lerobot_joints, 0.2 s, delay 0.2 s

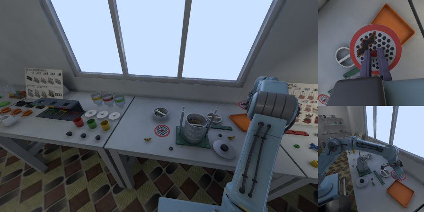R joints 21 41 -14 63 0 60 -30, 681 -322 179, 40 -16 -90, -40 -92 -1, 12. Torso joints 379. Camera 26 195 601, 79 10 -60, 12 -99 0
{"j1.pos": 21.1, "j2.pos": 41.1, "j3.pos": -14.0, "j4.pos": 63.5, "j5.pos": -0.2, "j6.pos": 60.2, "j7.pos": -29.7, "grip.pos": 17, "t1.pos": 378.8}

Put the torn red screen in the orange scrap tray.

{"j1.pos": 26.7, "j2.pos": 48.6, "j3.pos": -12.3, "j4.pos": 58.7, "j5.pos": 2.4, "j6.pos": 57.0, "j7.pos": -32.2, "grip.pos": 0, "t1.pos": 378.8}
